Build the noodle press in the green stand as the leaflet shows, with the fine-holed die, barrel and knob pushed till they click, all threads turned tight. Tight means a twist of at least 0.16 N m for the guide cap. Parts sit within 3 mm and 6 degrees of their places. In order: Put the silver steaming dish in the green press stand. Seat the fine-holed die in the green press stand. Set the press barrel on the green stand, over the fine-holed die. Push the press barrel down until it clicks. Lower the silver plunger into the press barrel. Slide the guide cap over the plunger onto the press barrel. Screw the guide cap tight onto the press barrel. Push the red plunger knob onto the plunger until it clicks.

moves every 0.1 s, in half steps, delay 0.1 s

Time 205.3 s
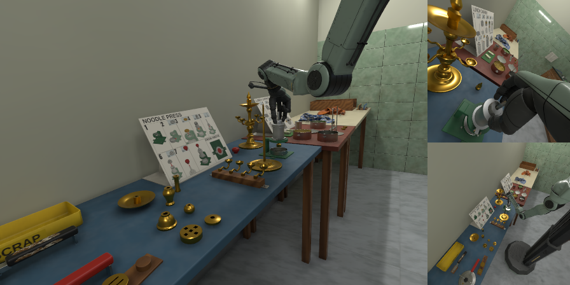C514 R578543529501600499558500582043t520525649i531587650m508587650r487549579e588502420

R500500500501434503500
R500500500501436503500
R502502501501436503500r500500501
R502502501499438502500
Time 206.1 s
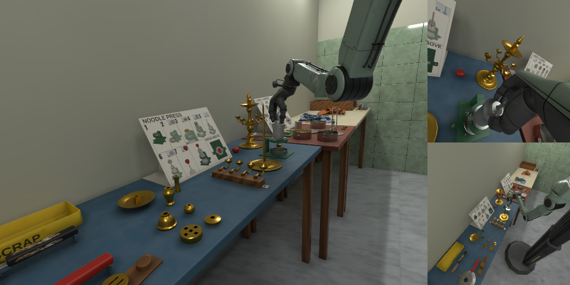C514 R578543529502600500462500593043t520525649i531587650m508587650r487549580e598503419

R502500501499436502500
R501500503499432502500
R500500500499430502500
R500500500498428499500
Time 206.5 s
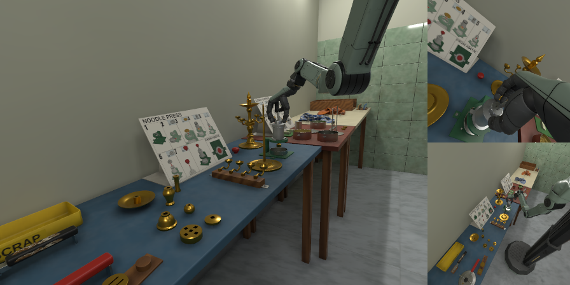C514 R578543529501600501422500562043t520525649i531587650m508587650r487549580e602497430

R502500501498426499500
R500498500497424501500
R500498500499430502500
R500498500500442500500
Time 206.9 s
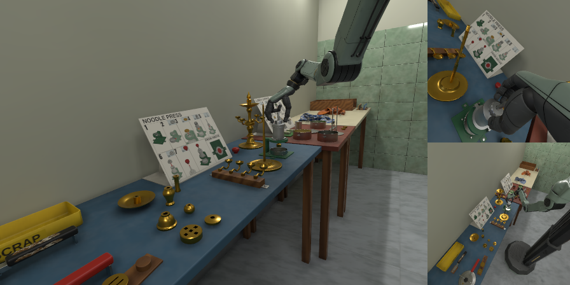C514 R578543529501600501401501510043t520525649i531587650m508587650r487549580e604485446

R500498500498448499500
R500498500498450499500
R500502500500462500500
R500508500500478500500
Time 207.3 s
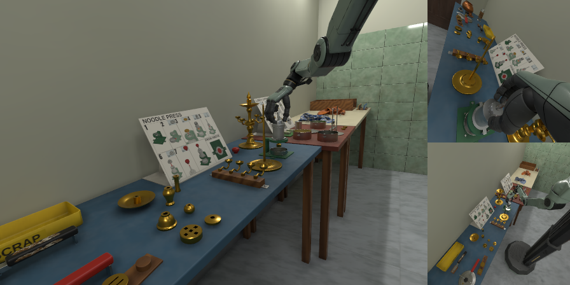C514 R578543529500600501404500471043t520525649i531587650m508587650r487549580e603473458

hold
R500500500501498498500
hold
R500500500500500500500
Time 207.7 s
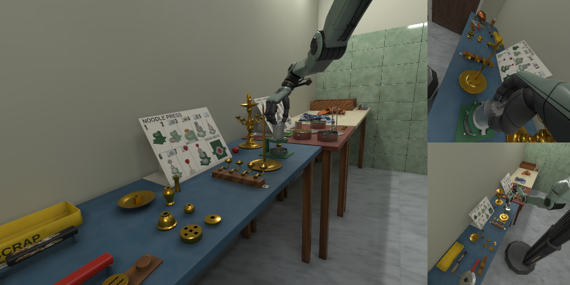C514 R578544529501600502406501465043t520525649i531587650m508587650r487549580e603471459

hold
Rt500502500i499497500m500499500
Rt500505500i499494500m500496500
Rt500506500i500493500m500495500
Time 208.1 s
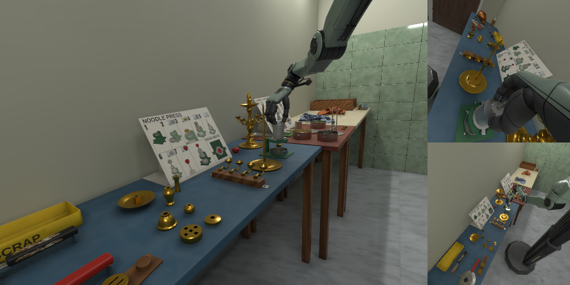C514 R578544529500600501406501465041t520526649i531586651m508586650r487549580e603471459

Rt500506500i500498499m500495500
Rt500505500m500495500
Rt499500500m500495500
Rm500498500
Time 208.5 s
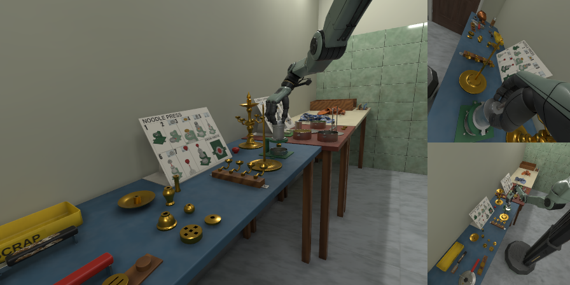C514 R578544529500600502406501465032t520531649i531584650m508581650r487549580e603471459

Rt500506499i500497500m500497499r500500499
Rt501513497i499494499m500495498r500500496
Rt501517496i499492499m500493497
Rr500500496
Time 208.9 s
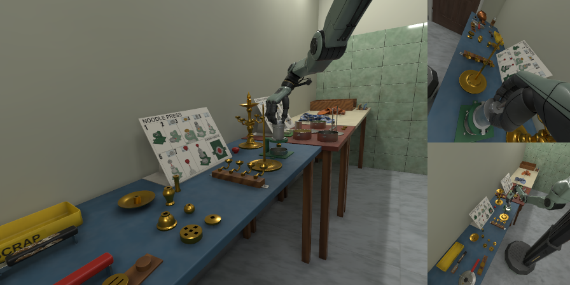C514 R578544529500600502406501465028t519533649i530580650m508580650r487549577e603471459

R500500500500516500500t501516496m499491497r500500497
R498500499500538500500t501512497i500496499m499493498r500500497
R498500499500550500500t501511497r500500497
R498500499500552500500t501513497i499495499m500493498r500501497
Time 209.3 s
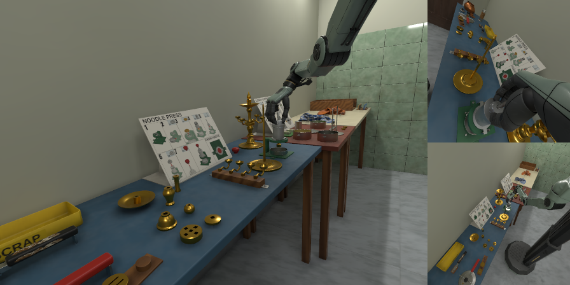C514 R578544529501600501401501488028t519533649i531580650m508580650r487549573e604480452

R498500499500560500500t501511497i499496499r500501497
R498500499500568500500t501513497r500501497
R498500499500572500500t501515496i499495498m500492497r500501497
R498500499502574501500t501516496
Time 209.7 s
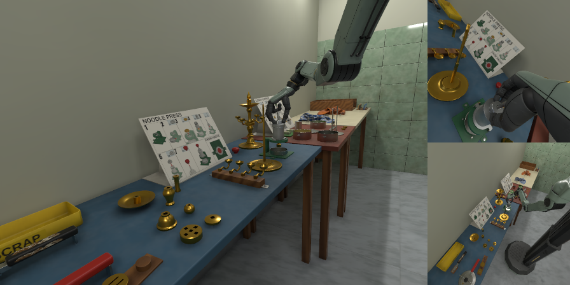C514 R578544529501600500407501537028t520533649i530580650m508580650r487550569e603493437

R498500499502574501500r500501498
R498500499500570500500r500501499
R498500499500568500500
R498500499500566500500
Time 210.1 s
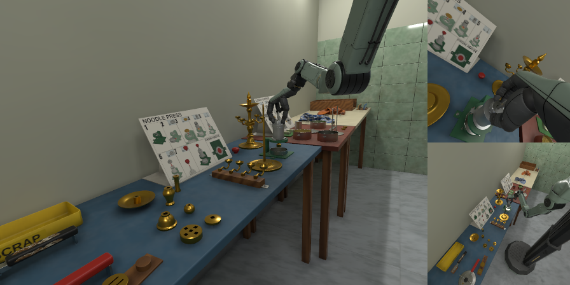C514 R578544529500600500440500580028t519533649i530580649m508580650r487551568e600501423

R500500500501564498500
R500500500501562498500
R498500499500562500500
R499500502500562500500
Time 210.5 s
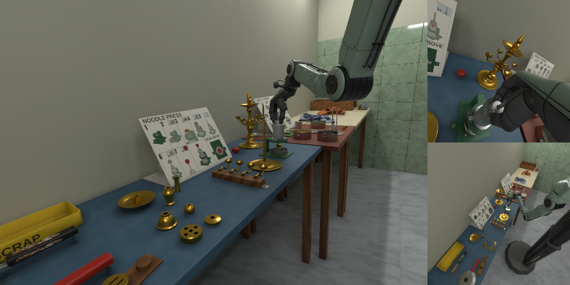C514 R578544529500600500485500599028t519534649i530580649m508580650r487551567e596504416

R499500502500562500500
R500500500500562500500
R499500502498562499500
R499502502498564499500
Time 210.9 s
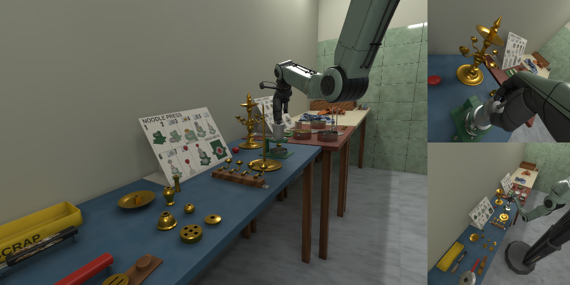C514 R578544529500600499532501595028t520533649i530580649m508580650r487551568e592503416

R500502500501568498500
R500502500498570499500
R499502502498572499500
R499502502498576499500
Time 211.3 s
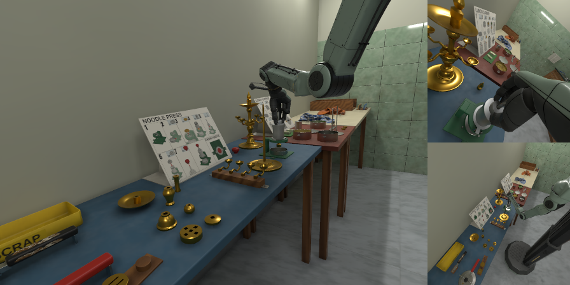C514 R578544529500600500576500565027t520533649i530580649m508580650r487551568e585498425

R500502500500576500500
R502502501500574500500
R502502501497574501500
R502500501497568501500
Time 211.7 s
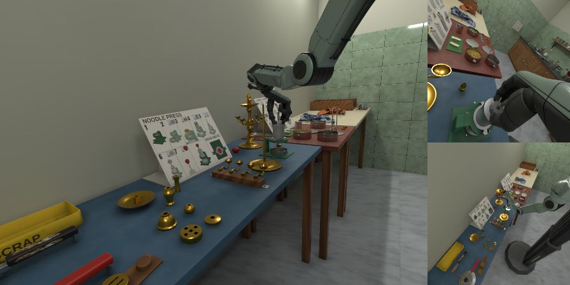C514 R578544529499600501599501513027t520533649i530580649m508580650r487551568e578487440

R502500501498556499500
R500500500500548500500
R500502500499546502500
R502500501499542502500t500515496
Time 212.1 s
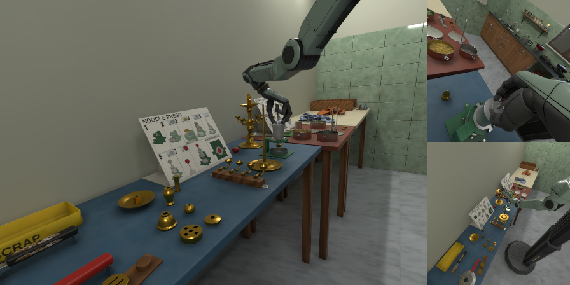C514 R578544529499600501596501473027t520533649i530580649m508580650r487551568e575474452

R500500500499526502500t499513497
Rt500515496
R501500498t500513497i500496500m500493498
Rt500510498i500497500m500494499
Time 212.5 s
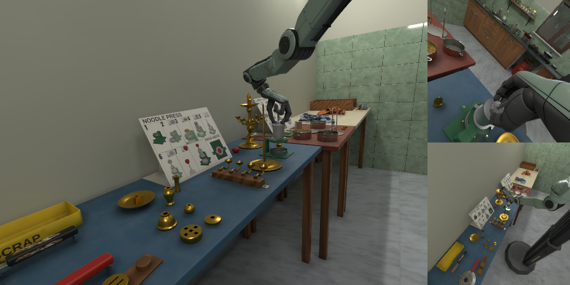C514 R578544529499600500593501462028t519533649i531580649m508580650r487551568e574469457

Rt500511497m500494498
Rt500509498m500495498
R500500500500498500500t500503499i500499499m500498499
R500496500500496500500t499500500i500501500m500501500
R500494500500492500500t500499500
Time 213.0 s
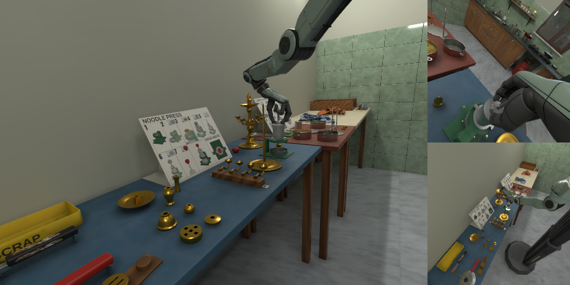C514 R578544529499600500593501463029t519532649i531580649m508580650r487551568e575470456

R500494500500486500500i500501500m500501500
R500496500500472500500t500499500i500501500m500501500
R498498499500456500500t500497500i500503500m500503500
R498500499501444498500t500493500i500506501m500506500r500499503
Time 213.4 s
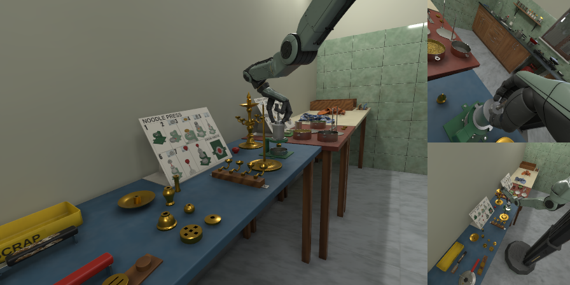C514 R578543529499600499598501479032t519531649i531582649m508582650r487551568e576478449

R499500497503438499500t500495500r500498507
R501500498502438501500i500502500m500503500r500497508
R500502500500432500500r500498508
R500502500501426498500
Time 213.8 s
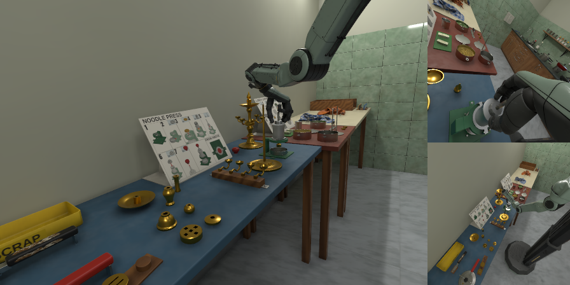C514 R578543529499600499596501526042t519525649i531587650m508587650r487549575e580492434

R501502498503422499500r500500503
R501500498502424501500r500500502
R501500498500428500500
R500500500500430500500
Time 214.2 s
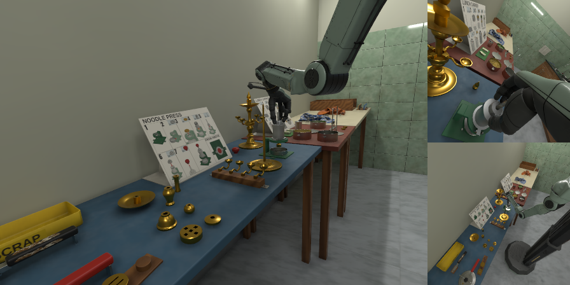C514 R578543529500600499566500575043t519525649i531586650m508587650r487548579e587501421

R500502500502432501500
R500502500501436503500
R500500500501438503500
R500500500502438501500
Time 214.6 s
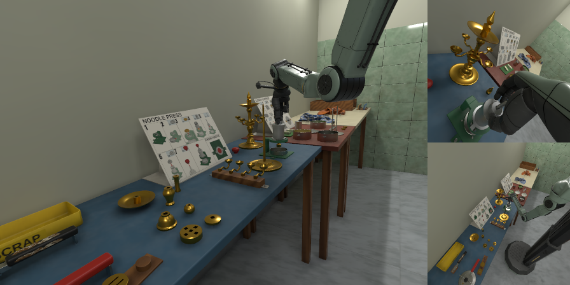C514 R578543529501600499520500598043t519525649i531586650m508587650r487548580e593504416

R500500500500436500500
R500502500499436502500
R502502501499438502500
R502500501499438502500
